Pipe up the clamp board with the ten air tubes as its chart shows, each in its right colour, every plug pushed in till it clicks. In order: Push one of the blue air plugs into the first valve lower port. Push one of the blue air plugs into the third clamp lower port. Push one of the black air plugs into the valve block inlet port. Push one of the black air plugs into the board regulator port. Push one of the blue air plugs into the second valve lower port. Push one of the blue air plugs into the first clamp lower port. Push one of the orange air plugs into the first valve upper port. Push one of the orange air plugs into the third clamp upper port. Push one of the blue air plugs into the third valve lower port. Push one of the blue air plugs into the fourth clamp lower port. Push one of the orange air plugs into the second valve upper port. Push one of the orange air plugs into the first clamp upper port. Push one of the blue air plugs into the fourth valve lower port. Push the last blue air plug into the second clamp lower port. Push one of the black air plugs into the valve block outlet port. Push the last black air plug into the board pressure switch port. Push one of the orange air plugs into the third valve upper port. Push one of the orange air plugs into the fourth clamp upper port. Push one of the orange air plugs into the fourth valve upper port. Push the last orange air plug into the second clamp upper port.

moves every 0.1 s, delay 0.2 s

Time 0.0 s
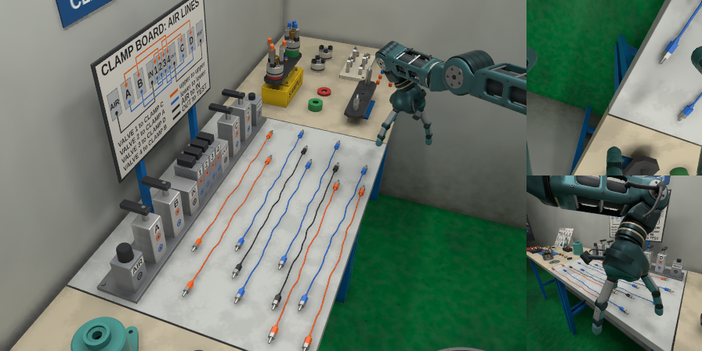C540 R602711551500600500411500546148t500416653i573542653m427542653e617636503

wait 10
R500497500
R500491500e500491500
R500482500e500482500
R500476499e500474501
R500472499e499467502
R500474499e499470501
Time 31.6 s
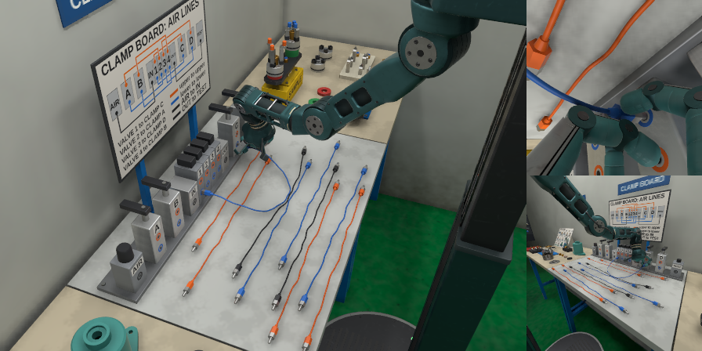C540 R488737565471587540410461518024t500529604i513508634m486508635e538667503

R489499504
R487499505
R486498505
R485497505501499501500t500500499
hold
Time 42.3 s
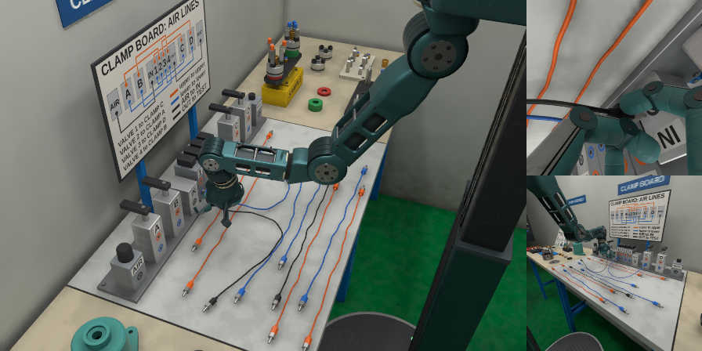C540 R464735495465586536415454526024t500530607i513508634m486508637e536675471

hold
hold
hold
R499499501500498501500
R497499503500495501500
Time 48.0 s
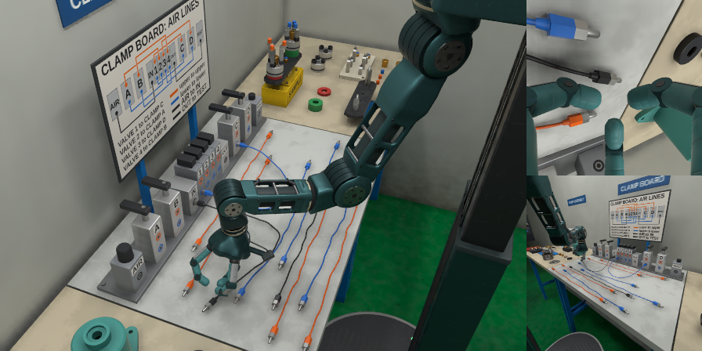C540 R471734426466582455451443434028t500478637i519511637m481511637e546680457

Rt500519490
Rt500519490
Rt500518488
Rt500516487
Rt500515486
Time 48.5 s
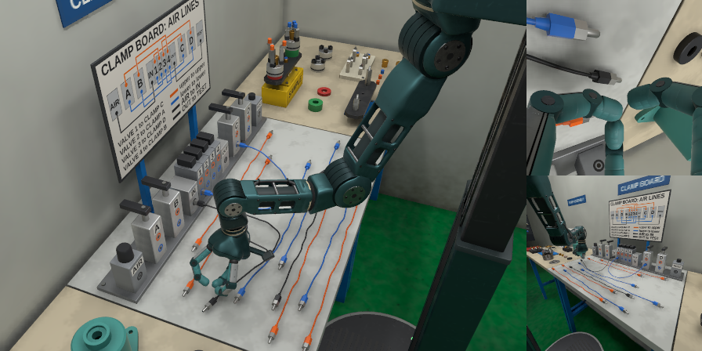C540 R471734426466582455450443434014t500501633i519511637m481511637e546680457

Rt500514486
Rt500512487
Rt500511487
hold
Rt500504496
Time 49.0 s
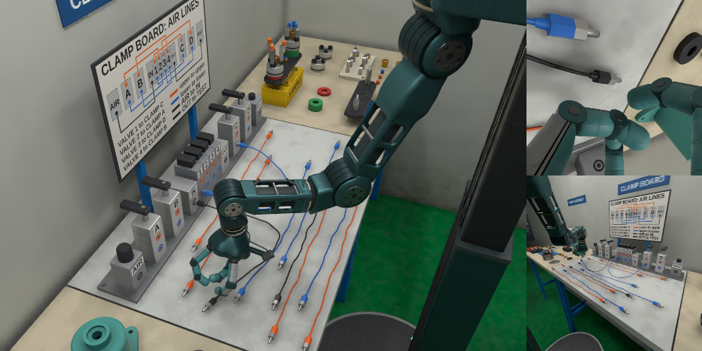C540 R471734426466582455450443434029t500524612i519511637m481511637e546680457

R500503500
R500517500499501500500
R500530499499502501500
R500530500
R500521500500501500500
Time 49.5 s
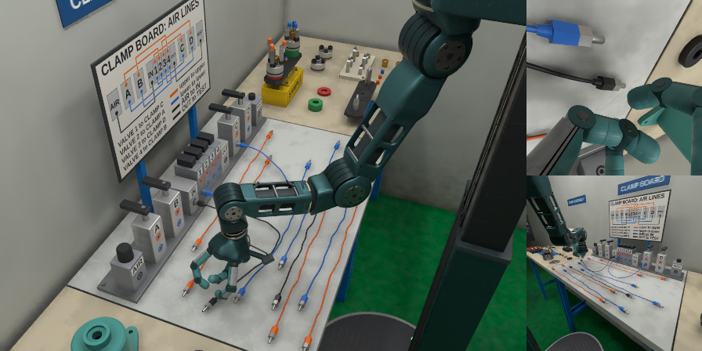C540 R471738426465582454450443435033t500529606i519511637m481511637e546680457

R500511500
R500506500
hold
Rt500500499
hold
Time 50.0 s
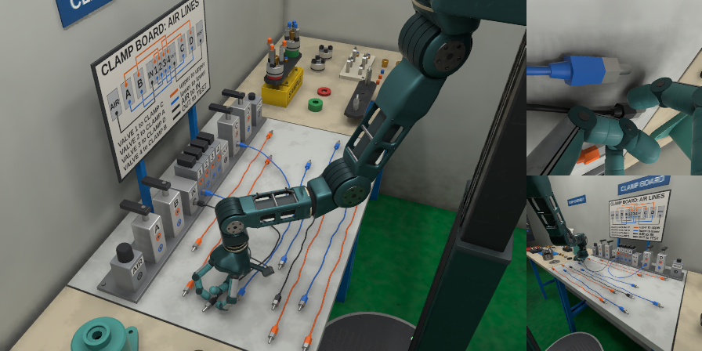C540 R471747425465582455449442436033t500529606i519511637m481511637e546680457

Rt500500501
Ri494496502m506496502
hold
Ri494496502m511494492
Ri493496502m511494492
Rt500500499i489493491m509495492
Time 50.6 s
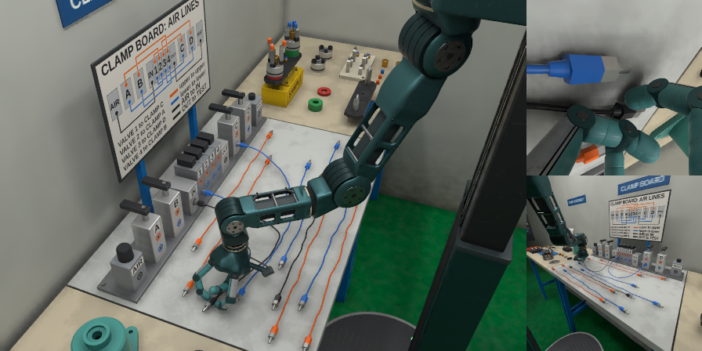C540 R471746425464582455449442436028t500529607i516509638m484509638e545680457

Rt500500498m507496495
Rt500500499
hold
Rt500500501i490494493
hold
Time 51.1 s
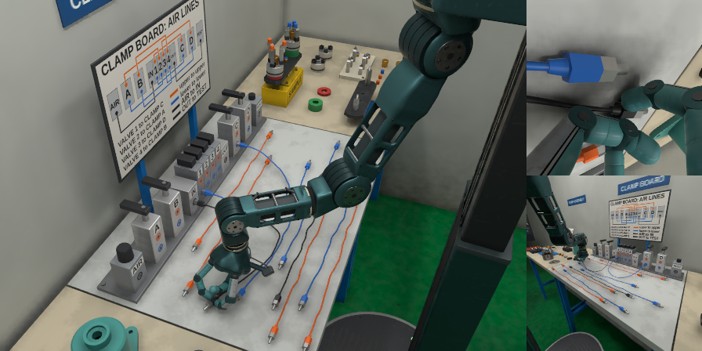C540 R471746425464582454449442436024t500529605i514508637m487508635e545680457

Rt500500498
Rt500499497i490494494
hold
R500500501
R499493501500502500500
R498484500499505499500
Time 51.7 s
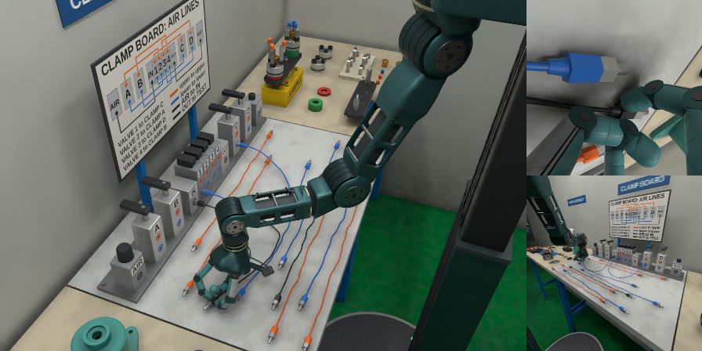C540 R471746425464582455449442436023t500528603i514508637m487508635e545680457

R494479500497510498500
R491478501496515497500
R487478502496518496500
R484479501496519495500
R482481502496519495500
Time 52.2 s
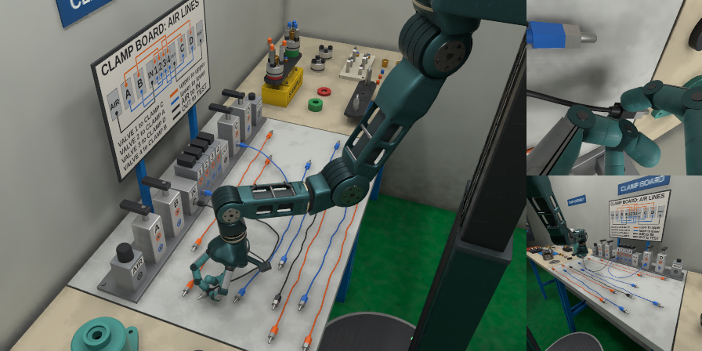C540 R468737426459581458437442448023t500528603i514508638m487508635e545679457

R481482502496519496500
R480482502496518496500
R480482503495518496500
R479482503495518496500
R479483502496518496500
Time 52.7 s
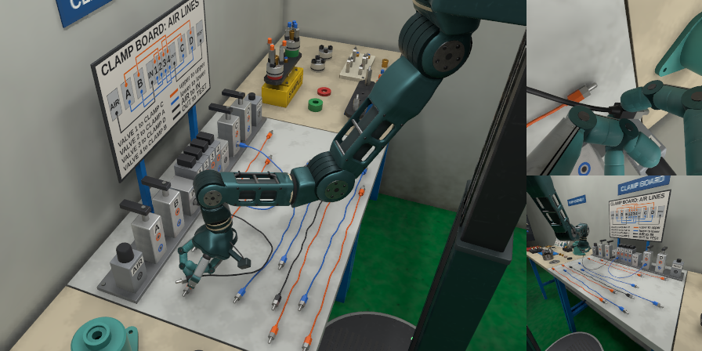C540 R458727427453582467420445478023t500528603i514508638m487508635e536675456

R478483502496519496500
R479484502496519496500
R480485502496518496500
R481486502496518496500
R483488502496519496500
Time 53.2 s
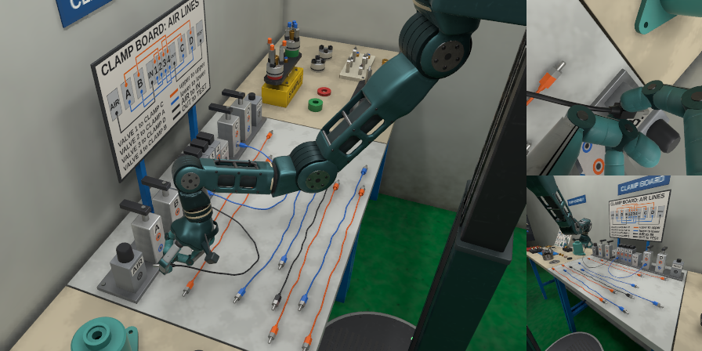C540 R446719429450584478414451511023t500528603i514508638m487508635e526668456

R485490502496518497500
R489492501496515497500
R493495500497511498500
R496497500498507499500
R498498500499504499500
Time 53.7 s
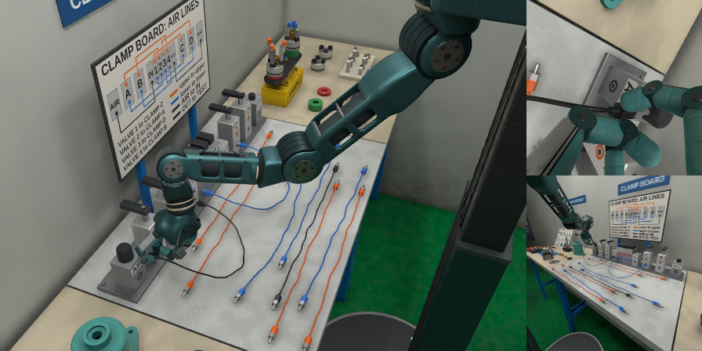C540 R439713430450586488419458540023t500528603i513508638m487508635e518661455

hold
R500500500500501500500
hold
hold
hold
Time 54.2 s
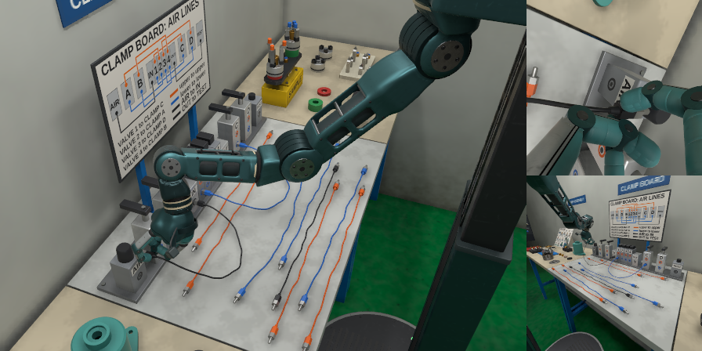C540 R438713430450586490421460546023t500528603i513508637m487508635e517660455

R500504500e500504500
R500511500e500511500
R500519500e500518500
R500525500e500521500
R500525500e500521500
R500523500e500520500
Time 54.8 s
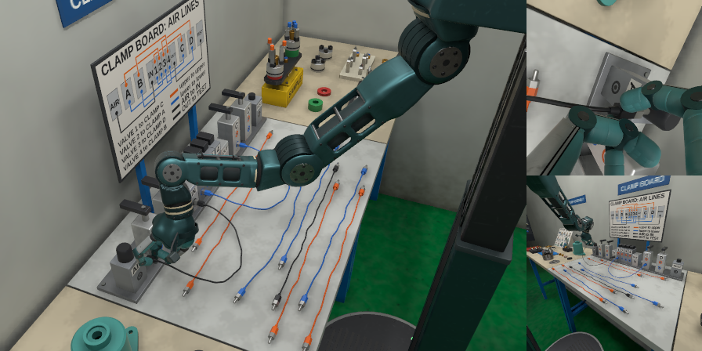C540 R438717430450586490421460546023t500528603i513508637m487508635e517664455

R500520500e500520500
R500519501e500520500
R500519501e500520500
R500518500e500520500
R500517500e500520500
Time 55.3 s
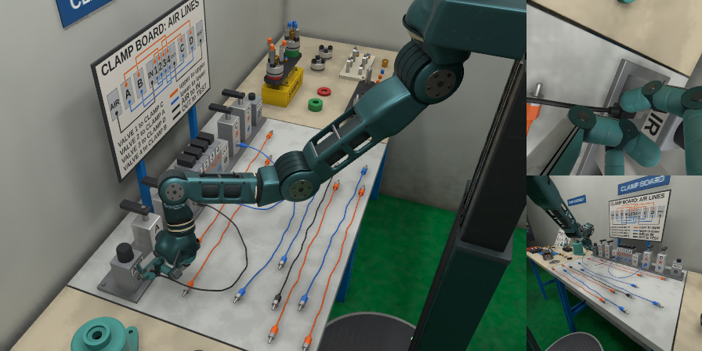C540 R438730430450586490421460546023t500528603i513508637m487508635e517675455

R500512500e499519500
hold
hold
hold
R501501500
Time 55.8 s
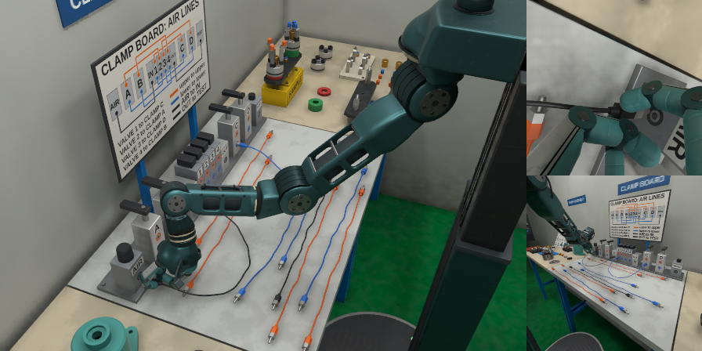C540 R438737430450586490421460546023t500528603i513508637m486508636e517684455

hold
R500500500500501499500
R499499500499505498500
R497498501499508498500
R495498502
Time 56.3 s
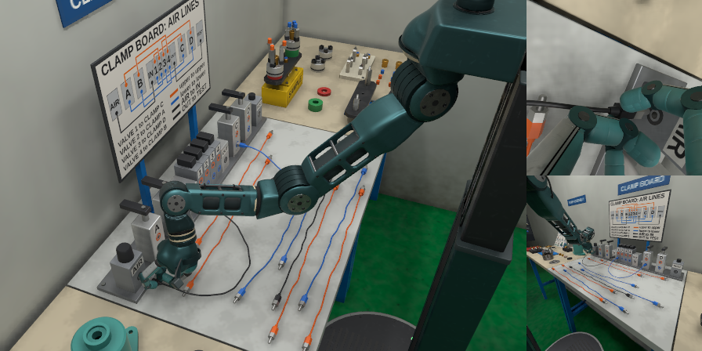C540 R438737430451587490421460547023t500528603i513508637m486508636e517684455

R494499502
R493500503
R492500504
R491499504
R491499504
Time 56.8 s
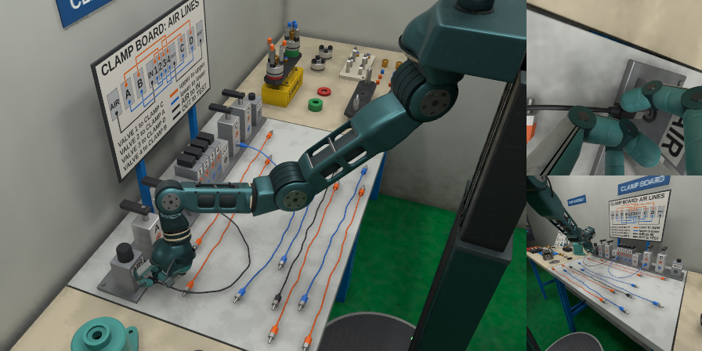C540 R435736431452587493423462552023t500528603i513508638m486508636e515681455

R490499505
R489499505
R488499506
R488498506
Rt500500499
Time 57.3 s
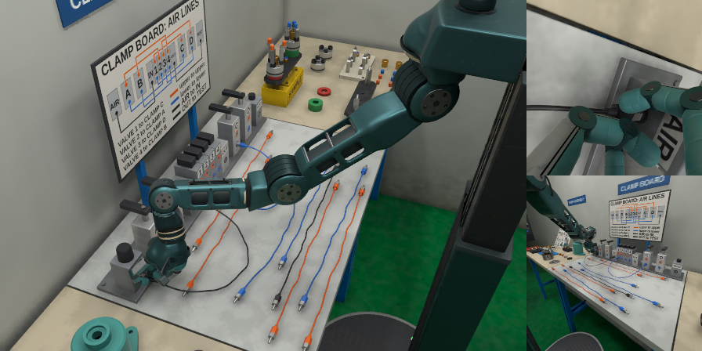C540 R432736432452588492423462551022t500528603i512507636m486508635e511676455

R494499504
R498499502
R502499500t500500501
R505499499
R506500499t500501502
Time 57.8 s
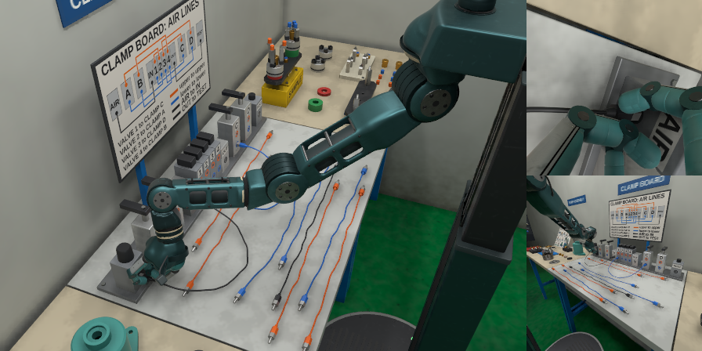C540 R431736432452587493423462552022t500528602i512507637m486508636e510675456

hold
hold
R504500499
hold
R504500499t500500499i494497496m506497496
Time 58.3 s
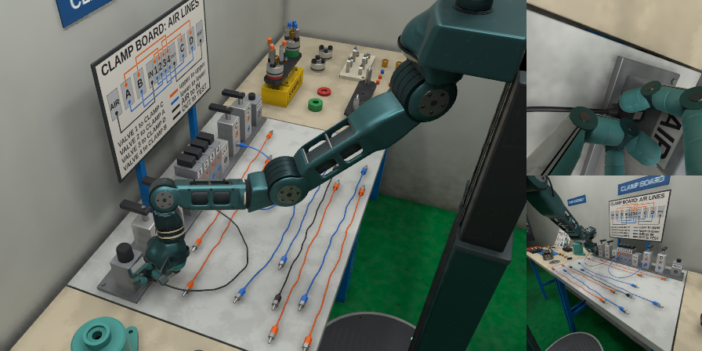C540 R432736432451587493424462552023t500529604i512507638m486508636e512678456

R506498499t500499500i499499499m502499499
R508493500500500501500i501500500m499500500
R511484500499500503500t500498501i501501499m499501500
R513477502499500506500t500498502m498501500
R515475503499500507500t500486513i504502499m495503500
R514479502499500506500t500467524i508505499m490506500
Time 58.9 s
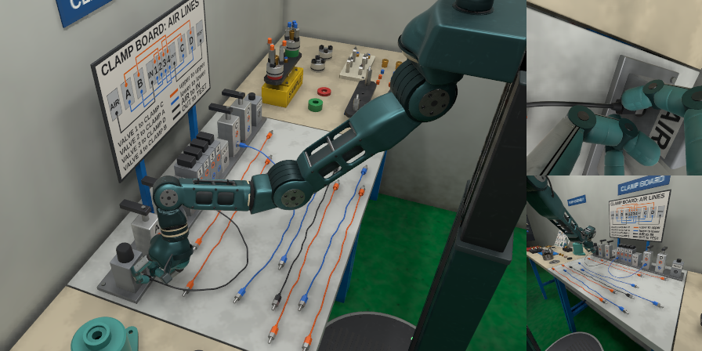C540 R434733432450586492424461552024t500528604i514508638m485509636e515681456

R507488501t500464524i509505499m490506500
Rt500468518i505503499m494504500
Rt500479510i501500500m499501500
R500500500i498499500m502499500
Rt500494502m503498500
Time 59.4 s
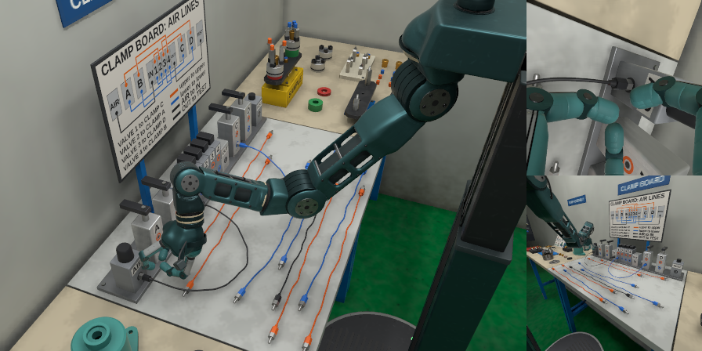C540 R439724433443582491428455553026t500491631i522513636m475514636e521688457

R501499500i498499500m504498500
R500495500t500498500m504498500e500494500
R500487500e500486500
R500479500e500480500
R500474500e499478500
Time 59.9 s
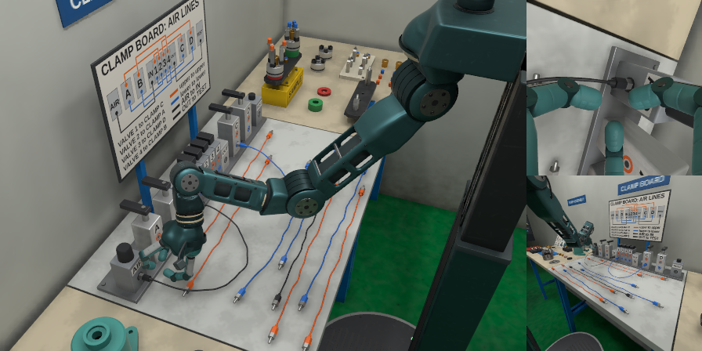C540 R439723433443582491427456553029t500478636i520511636m479512636e521687457

R500474500e499478500
R500476500e500478500
R500479500e500479500
R500480500e500479500
R500481500e501480500
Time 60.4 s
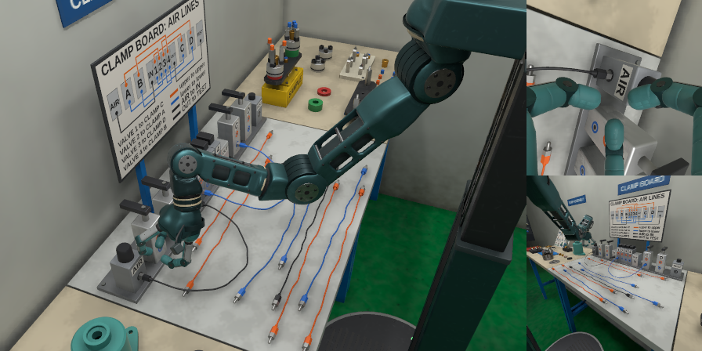C540 R439711433443582491428455553029t500478636i519511636m480511636e521676457

R500481500e501480500
R500484500e502481500
Re502487500
hold
hold
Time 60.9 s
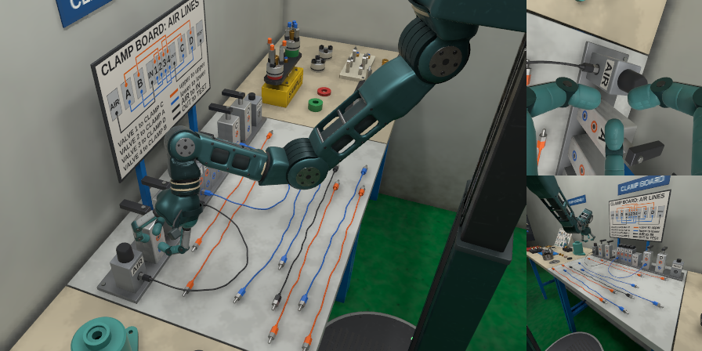C540 R439700433443582491428455553029t500478636i519511636m480511636e521665457

R500499500
hold
R500499501500501500500
R505501505501504500500
R510504512503508500500
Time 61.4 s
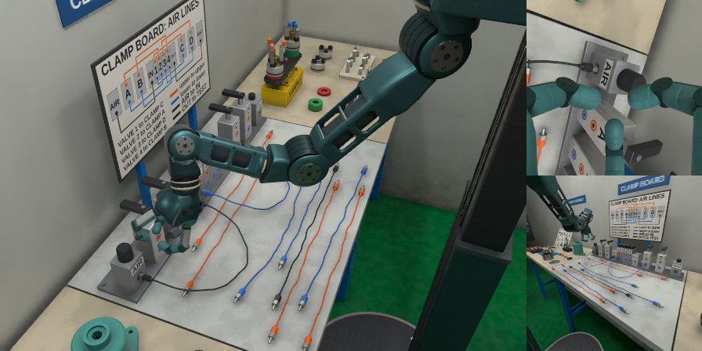C540 R439700433443582491427455553029t500478636i519511636m480511636e522664457

R517507520504513500500
R523510528504516500500
R528513534503518500500
R530514538503519500500
R531514540503518500500
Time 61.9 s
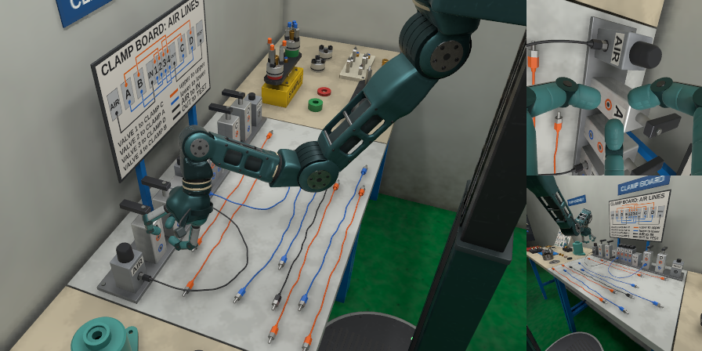C540 R446703441443582505437453562029t500478636i519511636m480511636e529670458

R532514541502516500500
R532514541502515499500
R532513541502515499500
R532512541502515499500
R532511541501514499500
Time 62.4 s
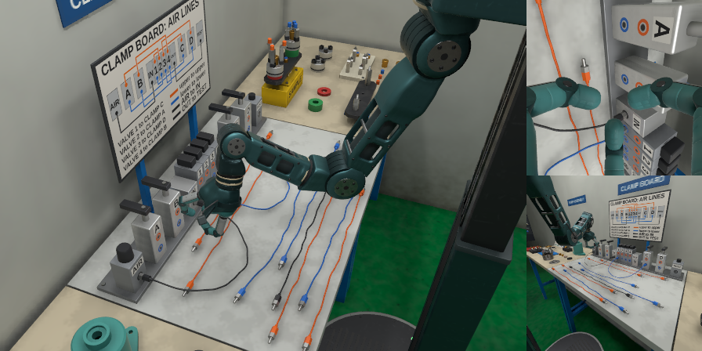C540 R462710463448582525459450576029t500478636i519511636m480511636e546680464

R533511541501513498500
R533511542502513498500
R533511542502513497500
R533510541501513497500
R533510541501513497500
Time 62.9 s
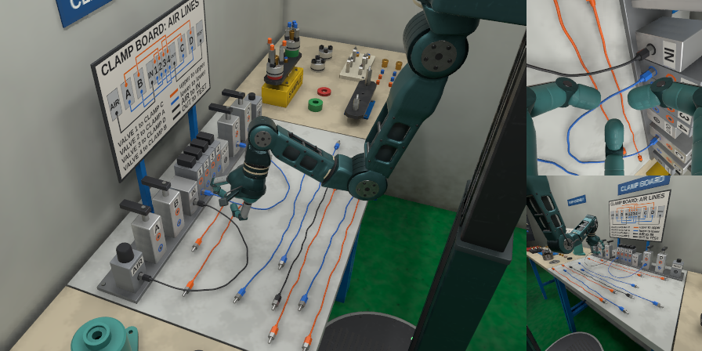C540 R480717485458582539478449583029t500478636i519511636m480511636e561685469

R532510541501513497500
R533510541501513497500
R533509541501513497500
R533509541502513497500
R533509541501513496500
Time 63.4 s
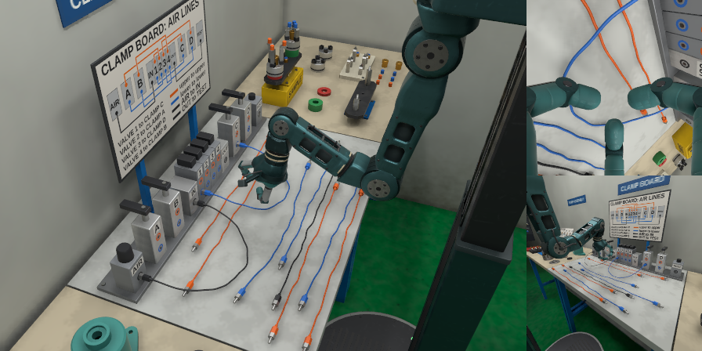C540 R498722507473583548496449586029t500478636i519511636m480511636e570687470

R534509541501514495500
R533509542501514495500
R533509541501515495500
R533508541500515494500
R531507539500516493500
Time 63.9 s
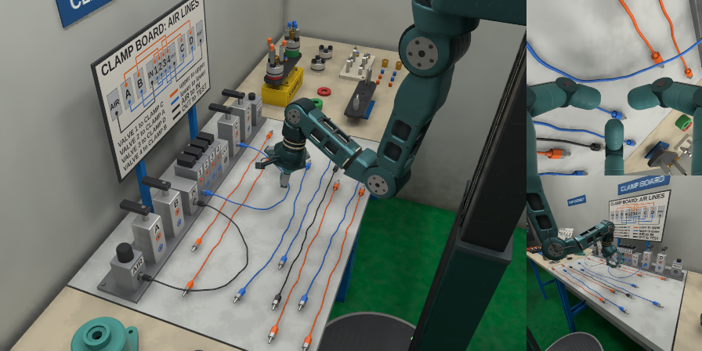C540 R517727530491584553513448584029t500478636i519511636m480511636e572687472

R529507536501517492500
R522509527502514492500
R514510518502510494500
R507507510502505496500
hold
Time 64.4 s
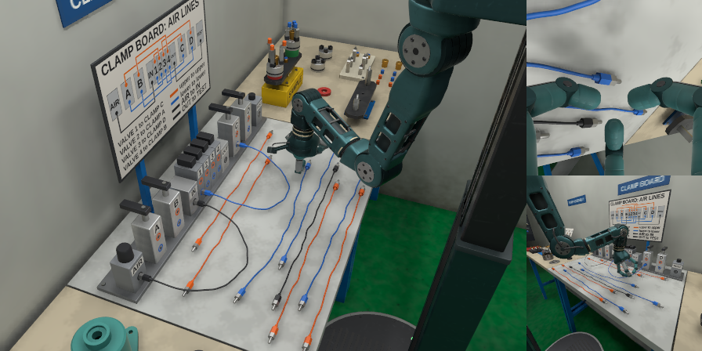C540 R533731549516583553529445578029t500478636i519511636m480511636e568685480

hold
hold
hold
Rt500508505
Rt500507507
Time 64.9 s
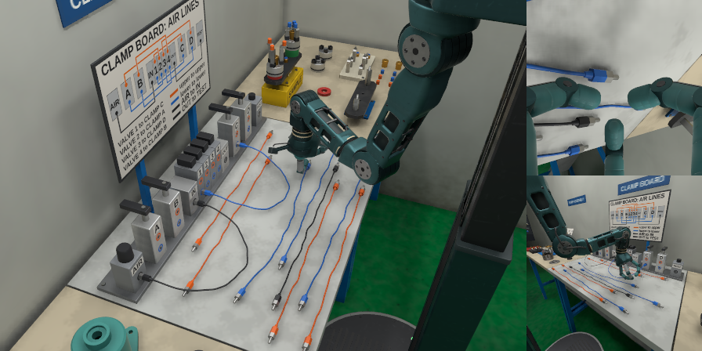C540 R535733551522582553531442576029t500478636i519511636m480511636e567685482

Rt500513499
Rt500519490
Rt500519489
Rt500517488
Rt500516486
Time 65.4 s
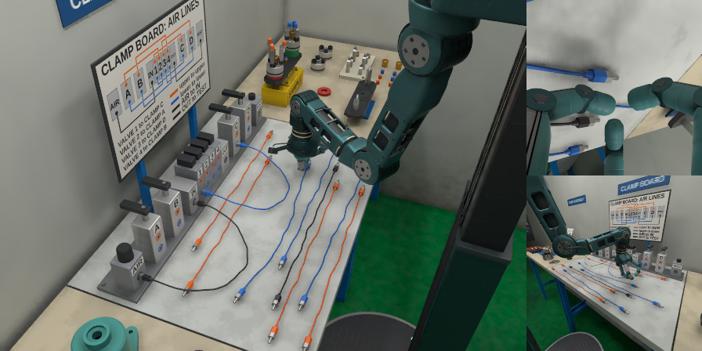C540 R535733551521582554531442576016t500496635i519511636m480511636e567685482

Rt500515486
Rt500513487
Rt500512488
Rt500511488
Rt500508492
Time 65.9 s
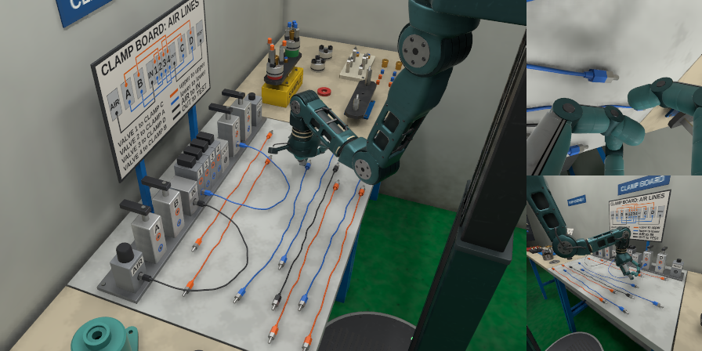C540 R535733551521582553531442576027t500520615i519511636m480511636e567685482

R500503500
R500517498500497500500
R500531497500495500500t500501500
R500531497500496500500t500500501
R500521498
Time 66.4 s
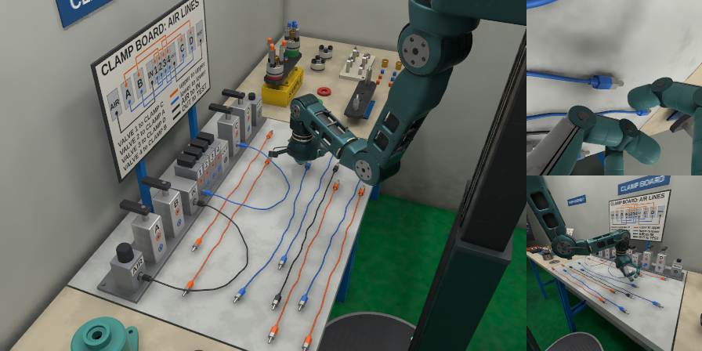C540 R535738551520582554528442577033t500529605i519511636m480511636e568685481

R500512499
R500506500
hold
Rt500500499
R500500500
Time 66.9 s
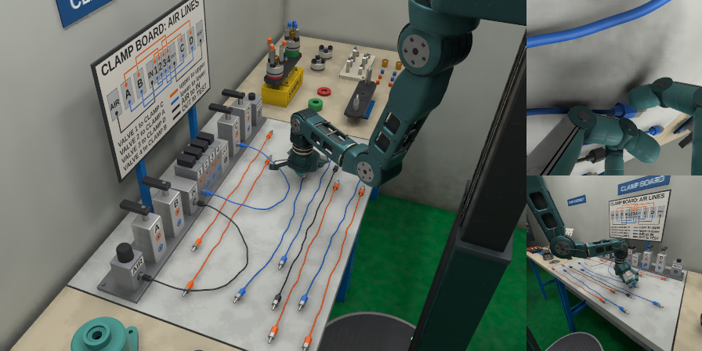C540 R535747550519582555527442577033t500529607i519511636m480511636e569685480

hold
Ri494496502m506496502
Rt500500501
Ri489494492m511494492
Ri493496502m511494492
Ri491495496m509495492
Rt500500498i489494491
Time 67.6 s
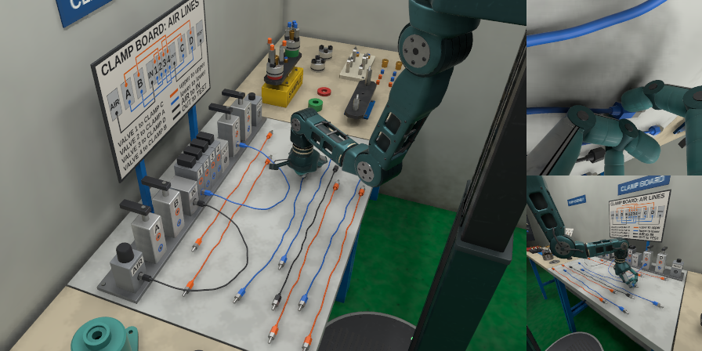C540 R535746550519582554527442577025t500529606i514508636m486508636e569685480

Rm509495494
hold
Ri490494492
hold
Rt500500501
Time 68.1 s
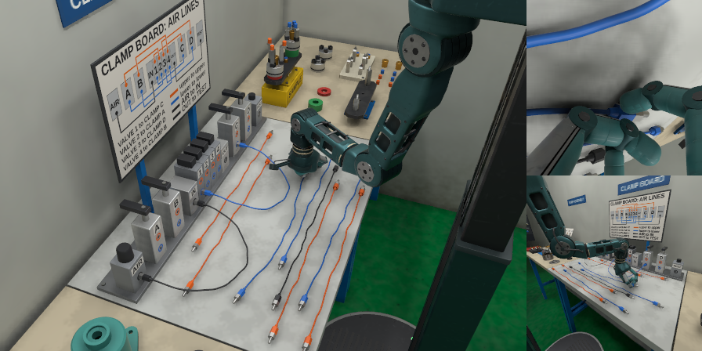C540 R535747550519582554527442577024t500529605i513507635m486508635e569685480

Rt500500502
hold
R499499500
R498493499499498501500
R496485498498496501500
